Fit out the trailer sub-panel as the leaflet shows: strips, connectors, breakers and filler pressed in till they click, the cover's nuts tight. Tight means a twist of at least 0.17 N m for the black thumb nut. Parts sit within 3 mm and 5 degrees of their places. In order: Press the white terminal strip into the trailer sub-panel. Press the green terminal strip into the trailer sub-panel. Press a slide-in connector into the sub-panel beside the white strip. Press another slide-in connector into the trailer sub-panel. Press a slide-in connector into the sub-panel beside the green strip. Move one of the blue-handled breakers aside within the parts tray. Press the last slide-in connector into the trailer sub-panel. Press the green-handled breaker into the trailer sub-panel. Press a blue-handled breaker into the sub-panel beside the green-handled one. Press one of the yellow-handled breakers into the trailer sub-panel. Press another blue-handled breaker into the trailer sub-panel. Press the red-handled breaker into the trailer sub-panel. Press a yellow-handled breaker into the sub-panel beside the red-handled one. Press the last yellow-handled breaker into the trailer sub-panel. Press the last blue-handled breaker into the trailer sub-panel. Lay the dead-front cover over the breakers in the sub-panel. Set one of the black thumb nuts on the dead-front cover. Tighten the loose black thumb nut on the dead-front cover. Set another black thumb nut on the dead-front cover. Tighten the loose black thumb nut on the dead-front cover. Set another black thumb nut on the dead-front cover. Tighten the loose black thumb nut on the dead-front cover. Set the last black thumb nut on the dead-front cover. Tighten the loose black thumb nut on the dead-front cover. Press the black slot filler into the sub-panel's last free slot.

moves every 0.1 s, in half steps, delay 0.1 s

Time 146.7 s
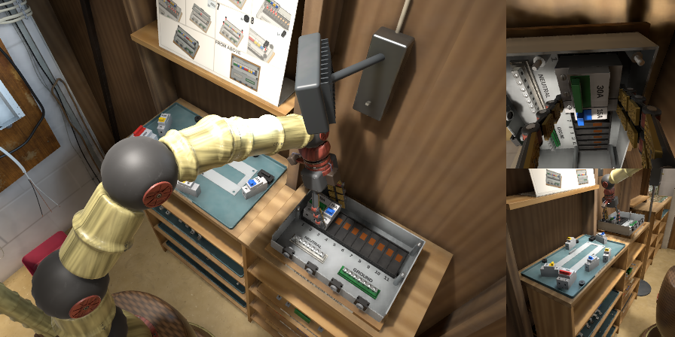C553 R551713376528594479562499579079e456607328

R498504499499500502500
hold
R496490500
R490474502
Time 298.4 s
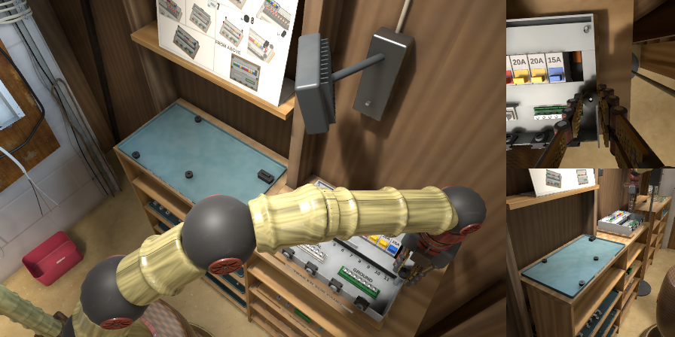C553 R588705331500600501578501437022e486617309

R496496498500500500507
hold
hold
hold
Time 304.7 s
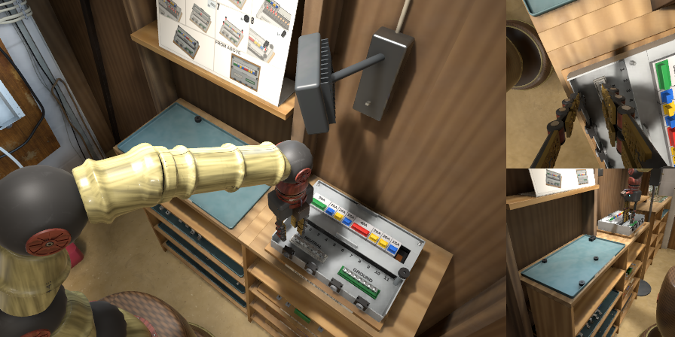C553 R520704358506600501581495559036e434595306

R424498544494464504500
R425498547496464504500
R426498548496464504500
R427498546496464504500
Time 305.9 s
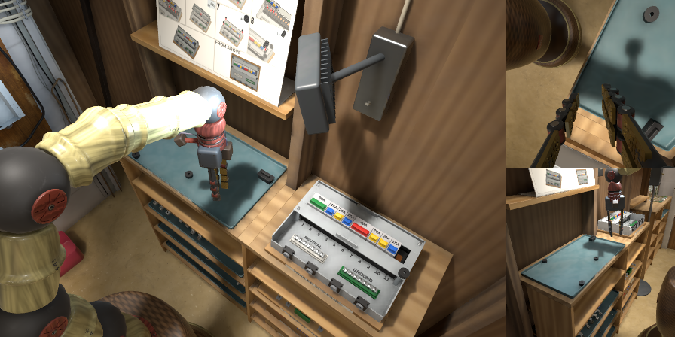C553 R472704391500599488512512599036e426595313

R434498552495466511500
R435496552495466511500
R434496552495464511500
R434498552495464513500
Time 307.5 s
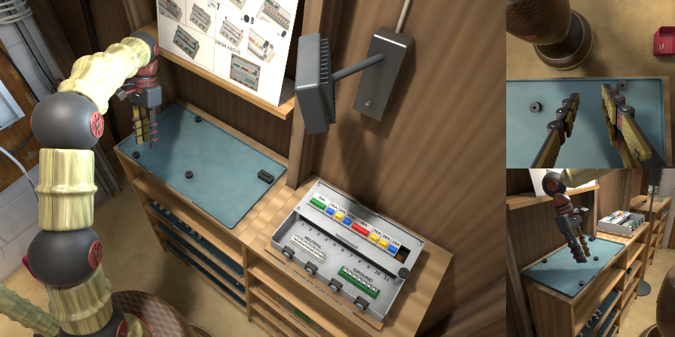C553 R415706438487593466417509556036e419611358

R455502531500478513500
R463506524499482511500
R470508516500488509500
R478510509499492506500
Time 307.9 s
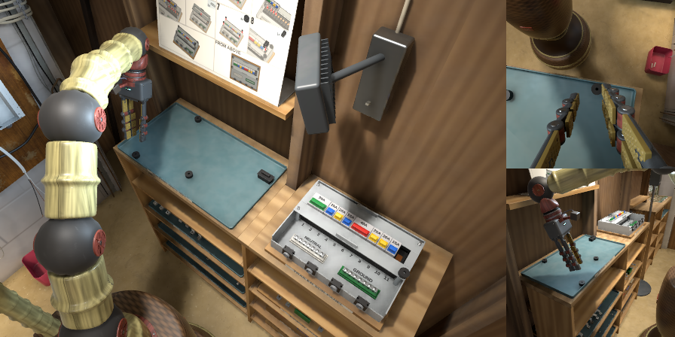C553 R405707445485592463409502542036e415618367

R488508501500494504500
hold
hold
hold
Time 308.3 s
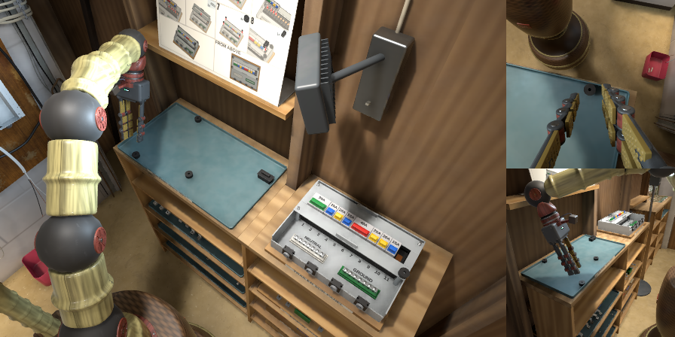C553 R403709446484591462408500538036e414620370

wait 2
R502498496
hold
R502496496
hold
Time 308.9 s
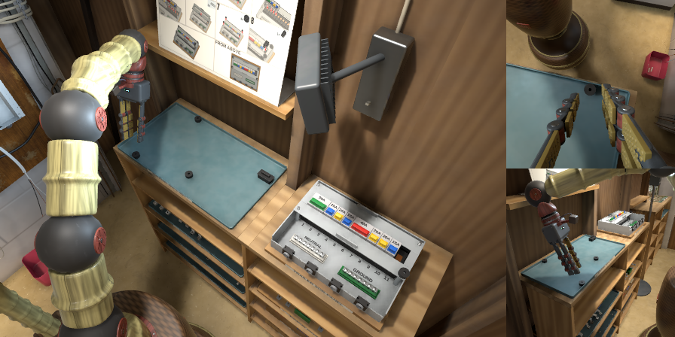C553 R403709446484591462408500538036e415620369

hold
R499508493
R498522486
R495536479
R493540479
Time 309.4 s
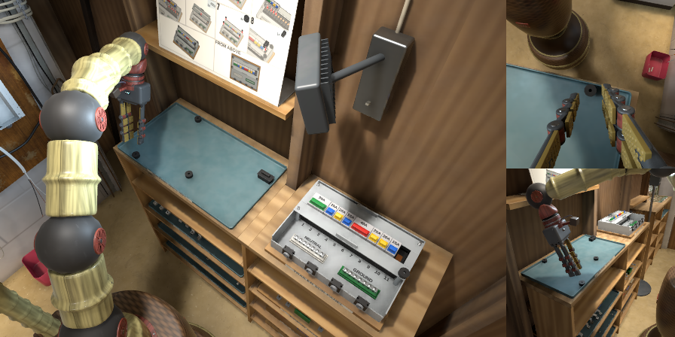C553 R403712445484591462408500539036e415620369

R492538480
R496532482
R496526485
R496516489
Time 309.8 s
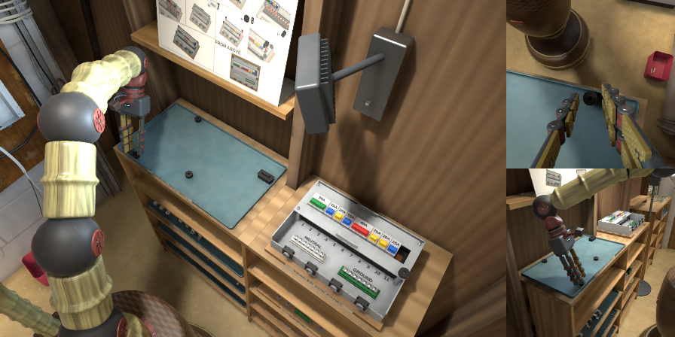C553 R401721441484591462408500538036e414620368

R498504495
hold
R502498496
hold
R502498496501500498483
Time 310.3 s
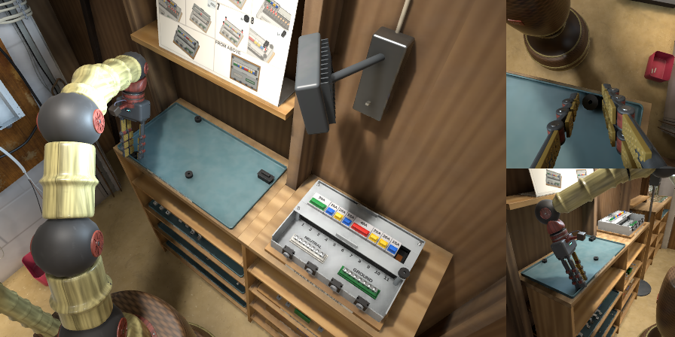C553 R401723440484591462408500539036e414620368

hold
R502498496500500500500
hold
hold
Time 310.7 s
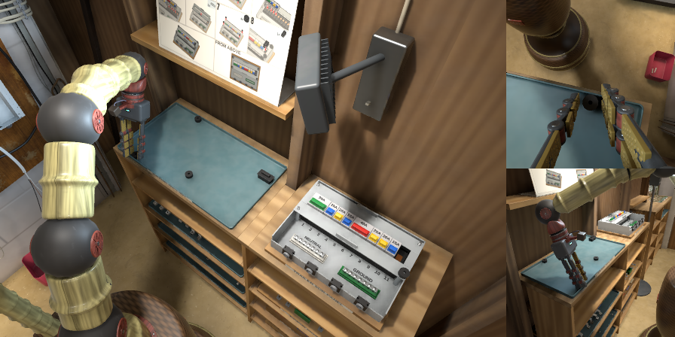C553 R401723440484591462408499539029e414620368

hold
hold
R499496497
R501494498500500500494
R507482499
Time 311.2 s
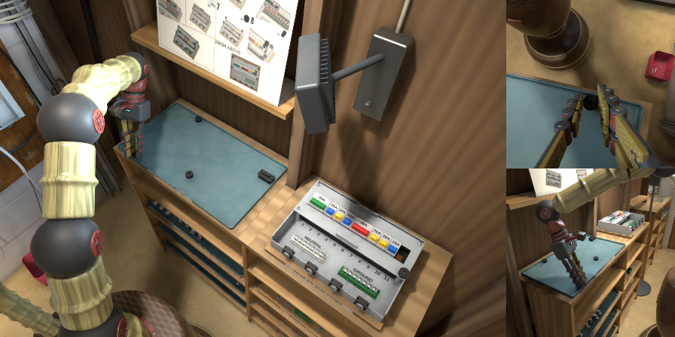C553 R401723440484591462408500539023e414620368

R516470499503498499500
R536466487505492498500
R556470470508488497500
R573474454509484496500
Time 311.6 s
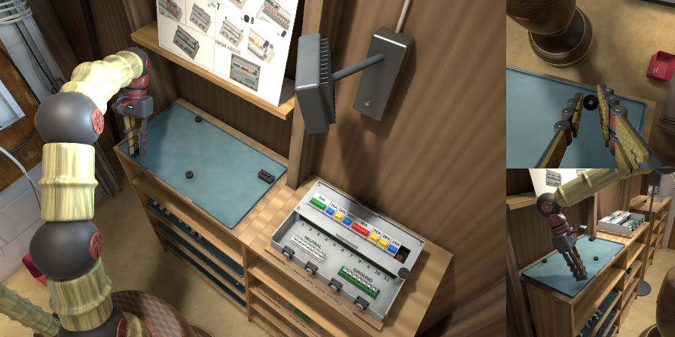C553 R408718438487593465406499534023e416615363

R583476446510480494500
R588480441510478494500
R591480440510478494500
R592482439508476493500
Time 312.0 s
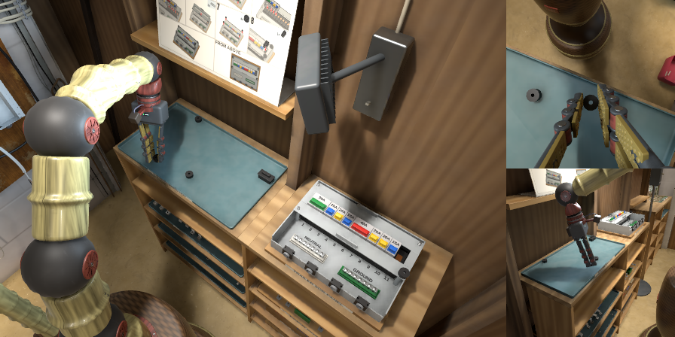C553 R427714425495596471402500520023e421607348

R592482439507476490500
R592484439507478490500
R592484439506478492500
R592482439506476492500
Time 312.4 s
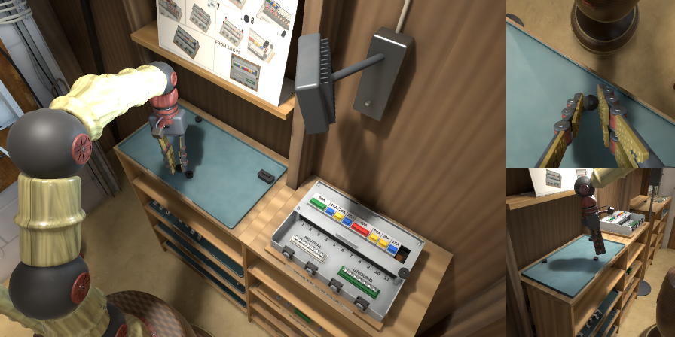C553 R447711412504597477400505503023e424601334

R592482439507476490500
R592484437505478489500
R592484437505478489500
R593484440505476491500
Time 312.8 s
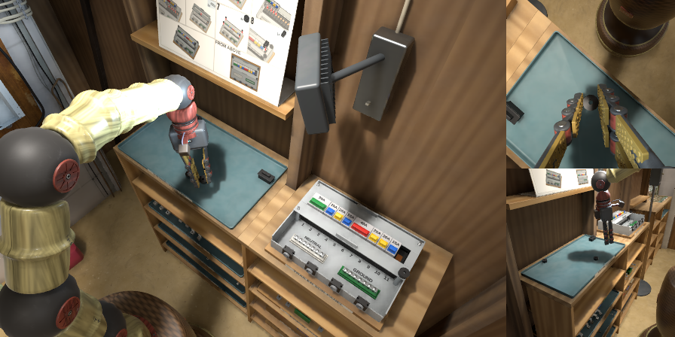C553 R464708401512598482401510489023e425597324

R593484440503476490500
R592484441504478488500
R592484441502478487500
R594484442502478487500
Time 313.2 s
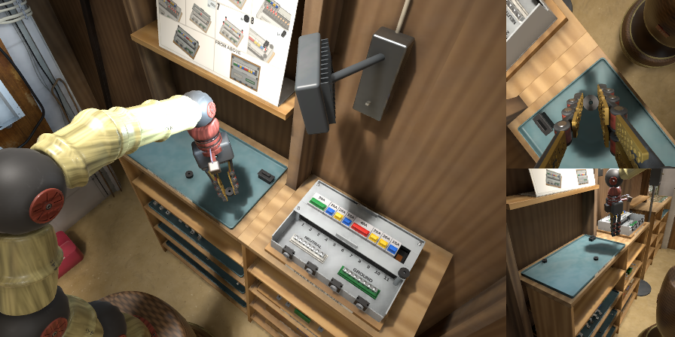C553 R486705386522597489406518470023e424595310

R596484443501478489500
R596484443501478489500
R595484445501478489500
R595484445499478488500
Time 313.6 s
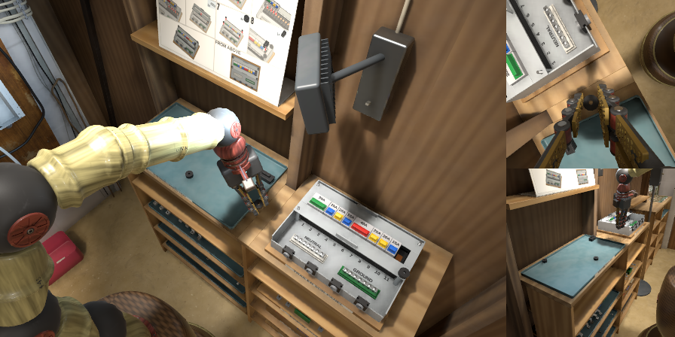C553 R507703374529596495414524456023e424594305

R597484446496478489500
R600484449496478489500
R601484450496478489500
R600484452496478491500
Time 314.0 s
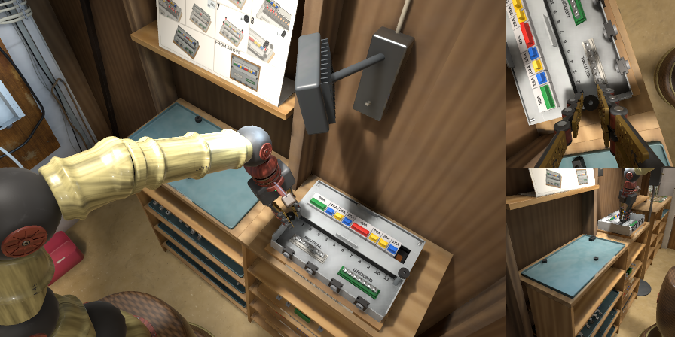C553 R525701365535594499423528443023e426594304

R599484454495480493500
R601486459493480492500
R604484463492480494500
R605484466491480495500
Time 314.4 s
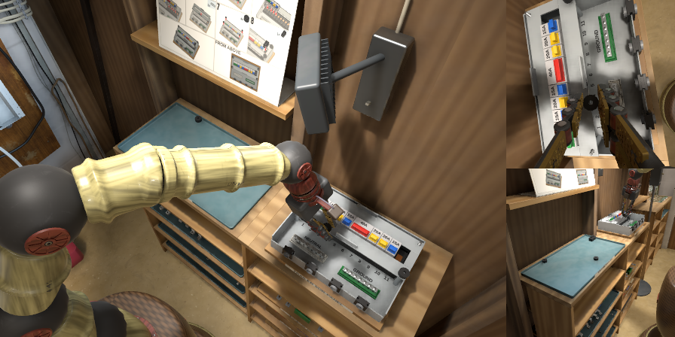C553 R549698354539592501435528429023e437595307

R606486468490480497500
R607490475488482496500
R608490481486482497500
R606494489482482500500
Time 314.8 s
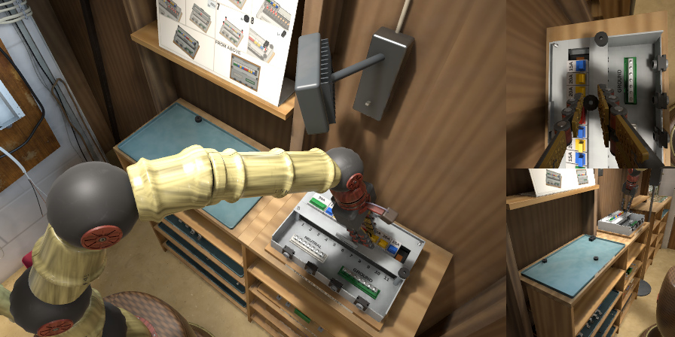C553 R570696349539592499445523420023e449598309

R606494495482482500500
R597498504480484499500
R583498508481486502500
R567500509482488500500
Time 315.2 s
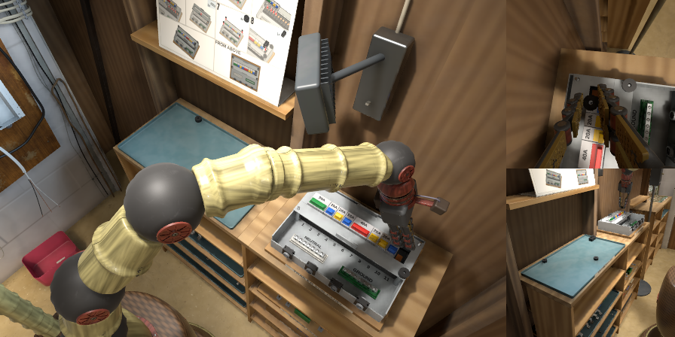C553 R594696348537592490456508410023e472609317

R554504509487492500500
R537508507489494499500
R520510505494496499500
R508504502
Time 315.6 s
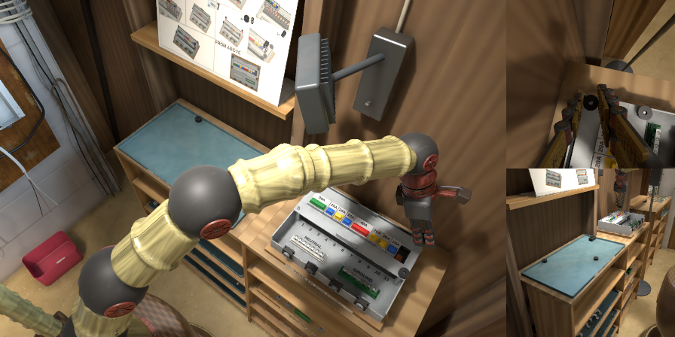C553 R603699350537592484461500408023e481616322

hold
R498496499500500500500
hold
R497498501
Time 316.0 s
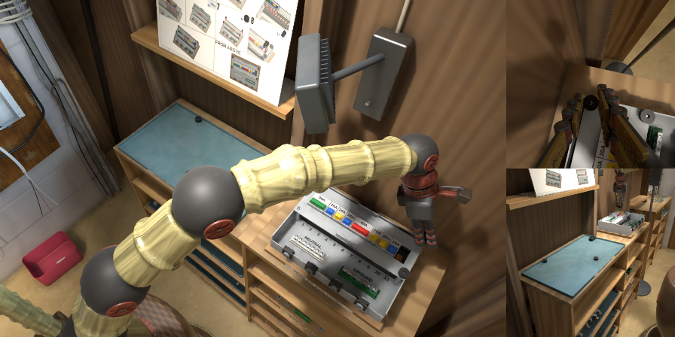C553 R603699350537592484461500408023e481616322

hold
hold
R496494500
R493494501
hold
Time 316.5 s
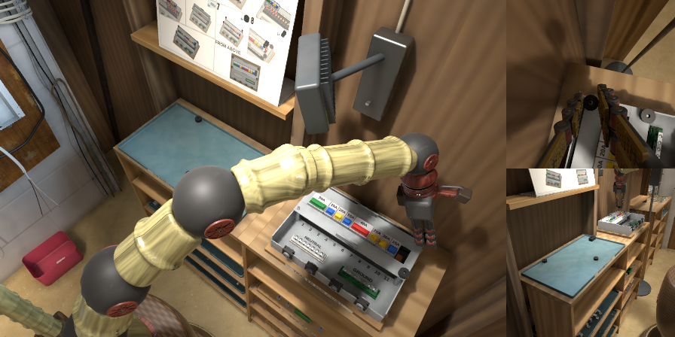C553 R603699350537592484461500408023e481616322

hold
hold
R498504499
R499510497
R499510497
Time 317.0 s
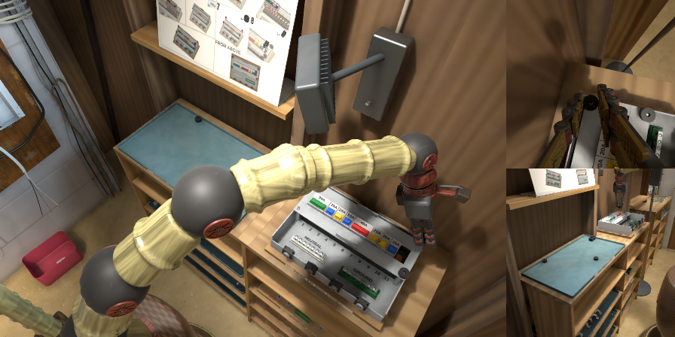C553 R603699350537592484461500408023e481616322

R498506499
R496504500
R496504500
R496504498
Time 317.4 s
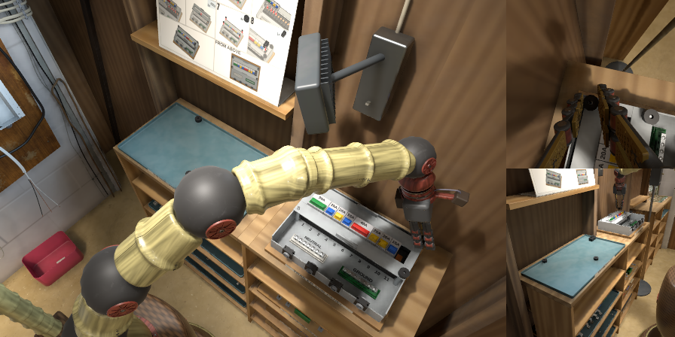C553 R603702350537592484461500408023e482616322

R496504498
R496502498
R497498501499500502500
hold
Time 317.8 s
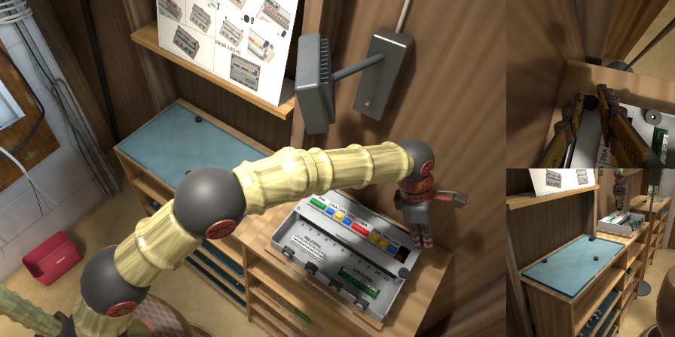C553 R603703350537592485461500408023e482617322

hold
R496494498501500498510
R496494498500500500509
R496494498500500500500
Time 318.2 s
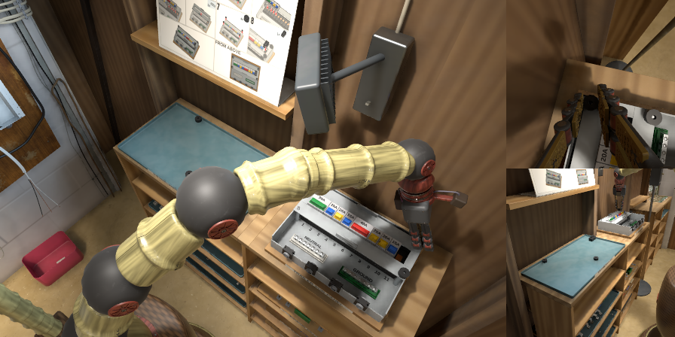C553 R603703350537592484461500408023e482617322

hold
hold
hold
hold
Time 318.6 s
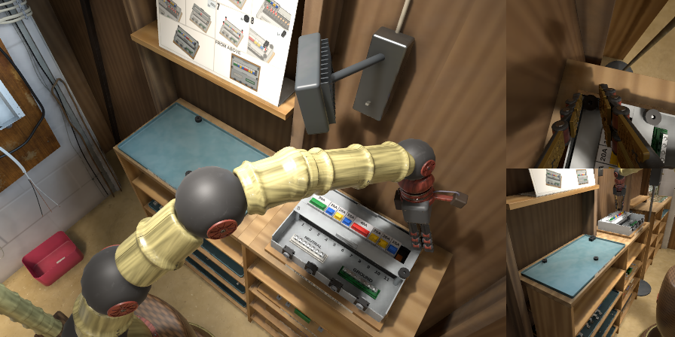C553 R603703350537592484461500408032e482617322

hold
R497498501502500501500
R496498498504500506500
R496498498505500512500
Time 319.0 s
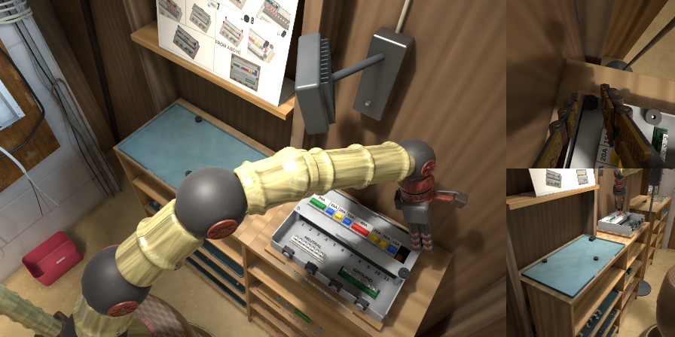C553 R603703350536592485461500408032e482617322

R499498497508500520500
R499500497510500525500
R498504499512500526500
R497502501512500526500
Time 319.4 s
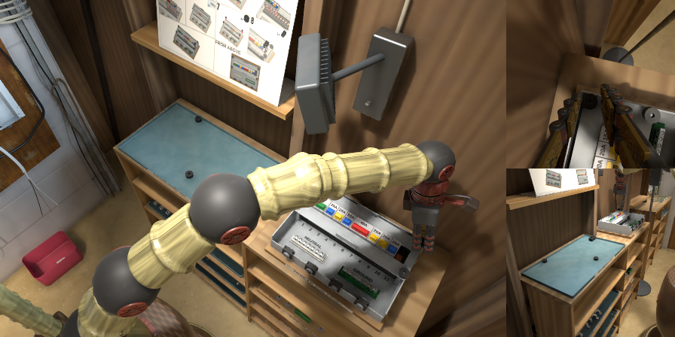C553 R603704350521597491461500408032e491623321

R496500498512500526500
R496500498509500522500
R496500498507500517500
R496498500505500512500
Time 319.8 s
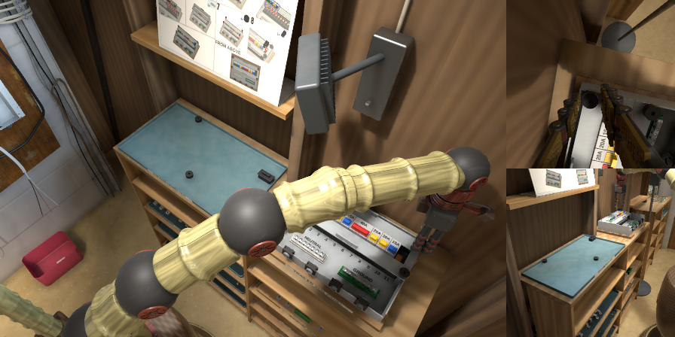C553 R603705350504600498461500408032e500632321

R496496500
hold
hold
hold
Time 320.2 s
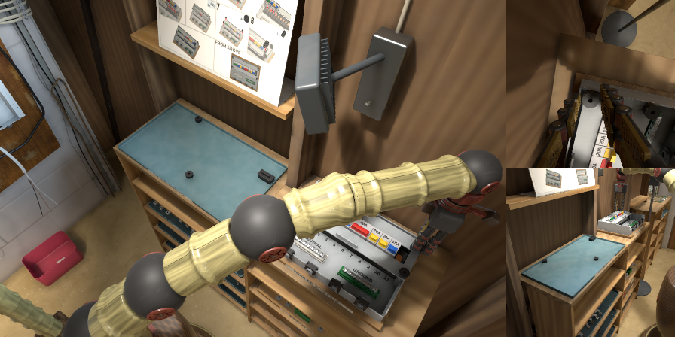C553 R603705350500600500461500408032e502634320

hold
hold
R498498499
hold
hold
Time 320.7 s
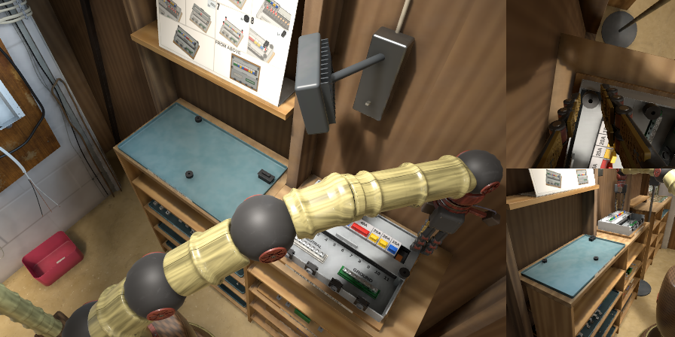C553 R603705350500600500461500408032e502634321

R496496498
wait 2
R496496498500504500486
R496496498502510501500
R498496499500524500500
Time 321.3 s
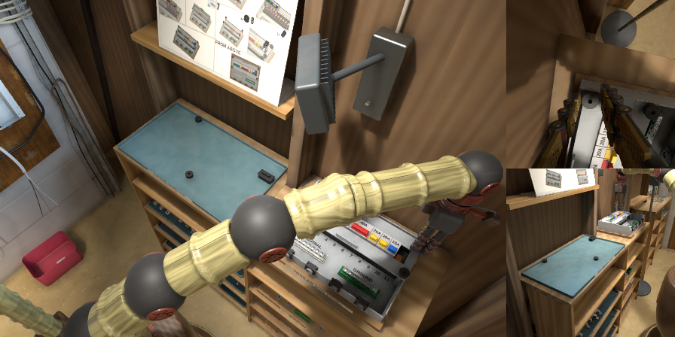C553 R603705350499600501458500409032e502634320

R498496499500542500500
R496496500500572500500
R496496500500596500500
R496496500500608500500
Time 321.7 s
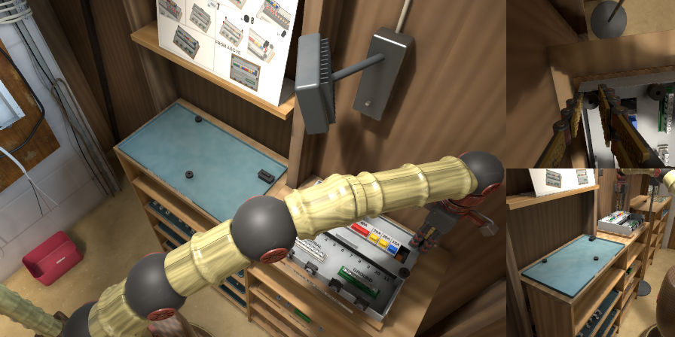C553 R603706350499600501425500433023e502634320

R496496498500610500500
R496494498500610500500
R496494498500610500494
R496494498500610500500
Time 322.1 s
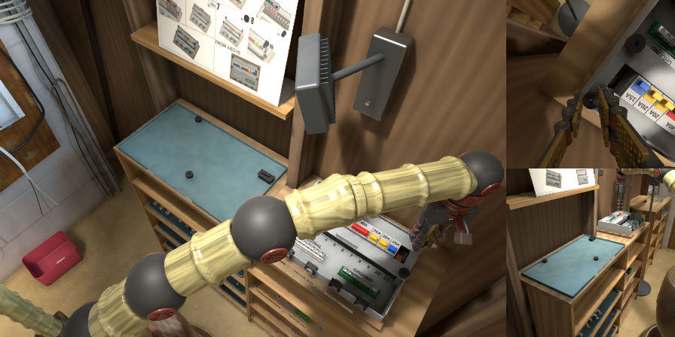C553 R603706350499600501402499520022e502634320

R496494498500610500500
R496494498500610500500
R496494500500610500500
R496494500500610500500
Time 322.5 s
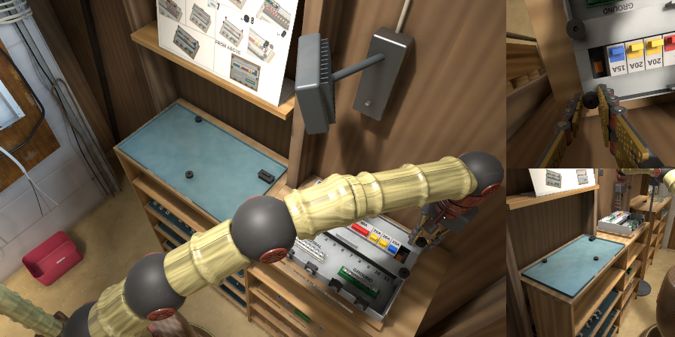C553 R603706350500600501440499580022e502634320

R496494500500610500500
R496494500500610500500
R498494499500610500500
R498494499500610500500
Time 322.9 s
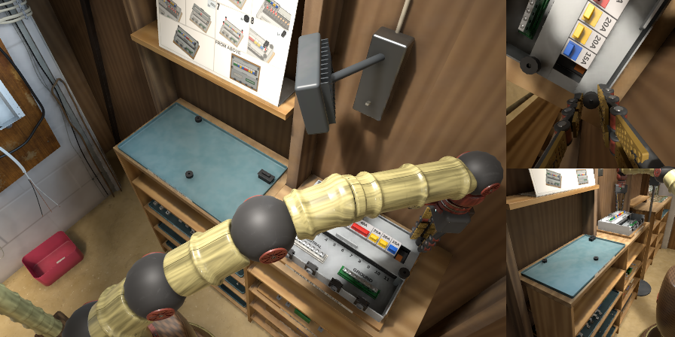C553 R603706350499600500528500596022e502634320

R498494499498610499500
R498494499498610499500
R498494499500602500500
R498494499500564500500
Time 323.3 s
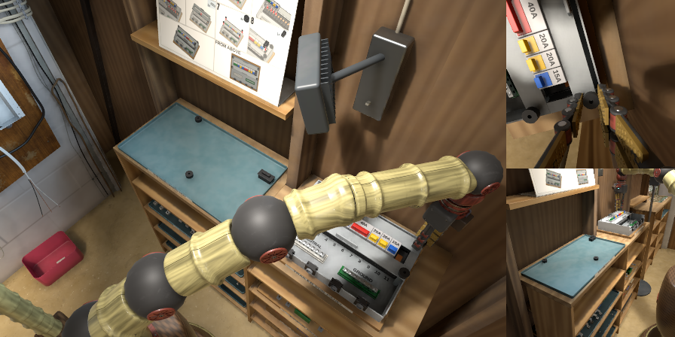C553 R603706350499600500584501554022e502634321

R498494499500524500500
hold
hold
R498494499499494497510
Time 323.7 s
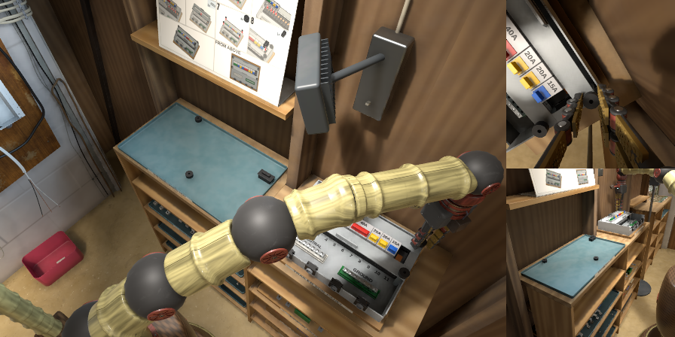C553 R603706350499600500593501537022e502635320

R498494499499488497507
R498494499500474500500
R498494499500456500500
R496498498500430500500
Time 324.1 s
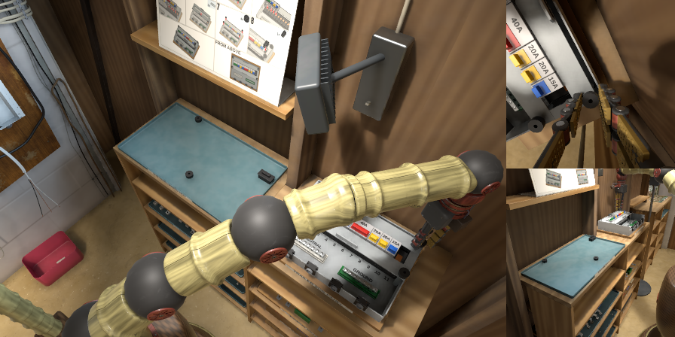C553 R603705350499600500587500549029e502634321

R496496498500406500500
R496496498500396500500
R496496498500396500500
R496496500500394500500
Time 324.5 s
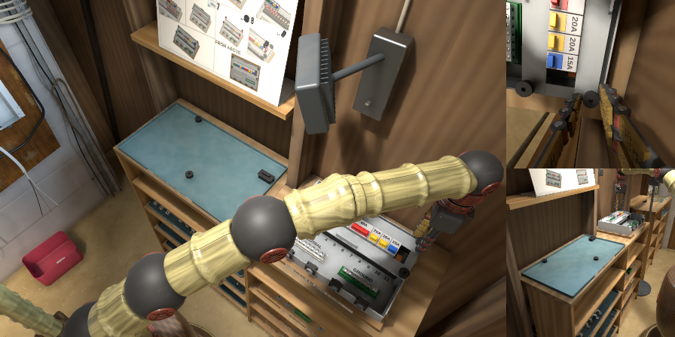C553 R603706350500600500535500594029e502634321

R496496500500394500500
R496498498500394500500
R498498499500394500500
R498496499500396500500
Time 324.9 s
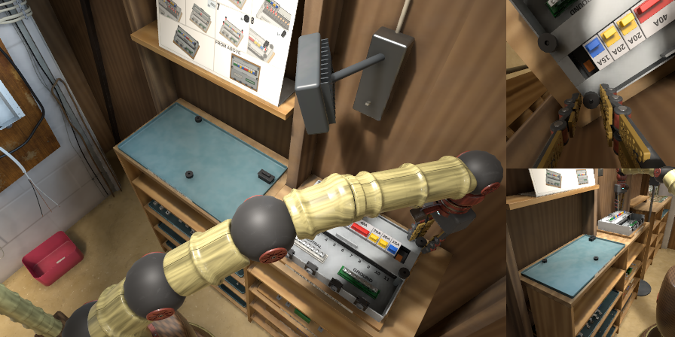C553 R603706350500600500449500586029e502634320

R496496500500396500500
R496496500500394500500
R496496498500394500500
R496496498500394500500
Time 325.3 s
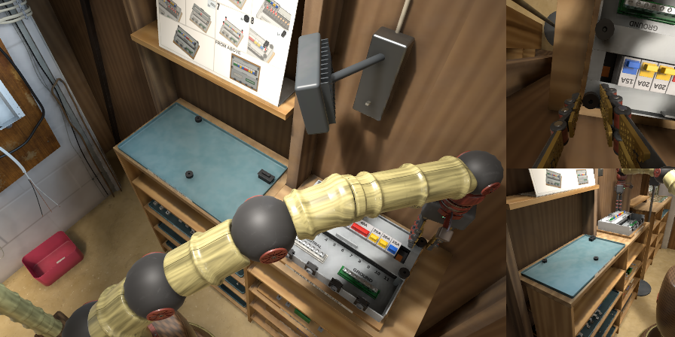C553 R603706350499600500406499534029e502634320

R496496498500394500500
R496496500500394500500
R497496501500396500500
R497496501501396498500
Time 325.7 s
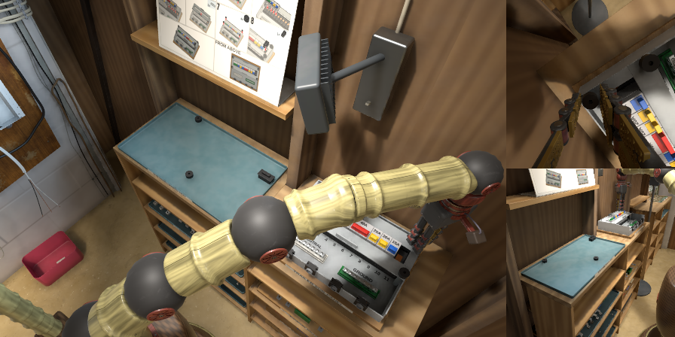C553 R603706350499600500415499448029e502635321

R496496498501394498500
R496494498500394500500
R496494498500402500500
R497496501500438500500
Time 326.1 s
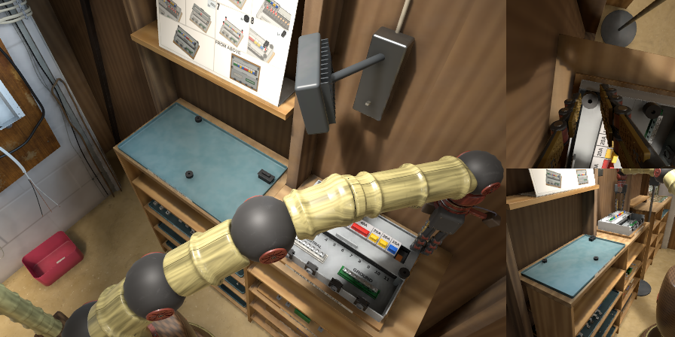C553 R603705350500600500476500403029e502634320

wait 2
R496496498
R496496498500500500500
hold
R496496498500502500489
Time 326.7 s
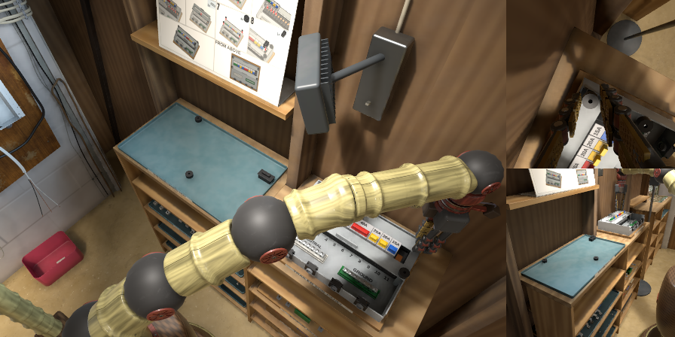C553 R603705350499600500485500401029e502635320

R496496498500506500500
R496496500500518500500
R496496500500532500500
R496496498500556500500
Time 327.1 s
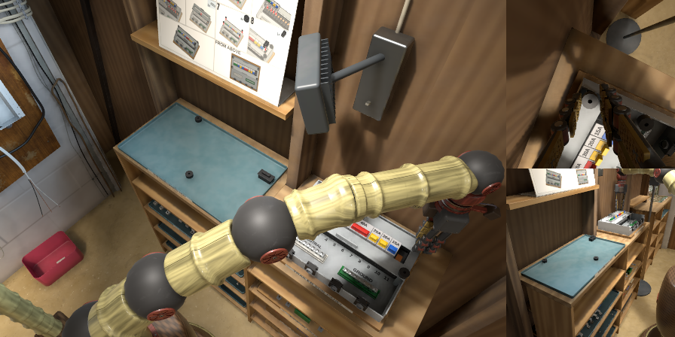C553 R603705350499600500479500402026e502635320

R497496496501584498500
R497496496501600498500
R496496498500604500494
R496496498500606500500
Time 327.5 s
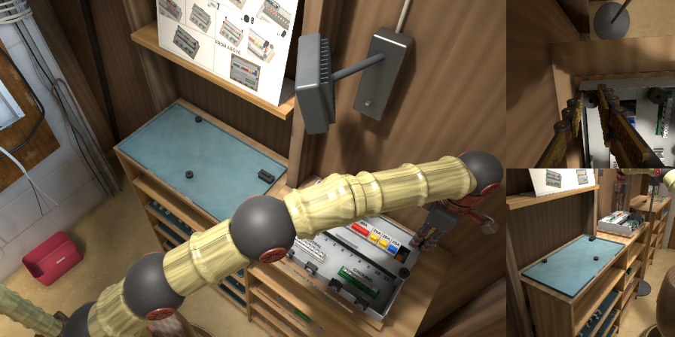C553 R603706350500600501423500436023e502634320

R496496498500606500500
R496496498500606500500
R496496498500606500500
R496496498500606500500
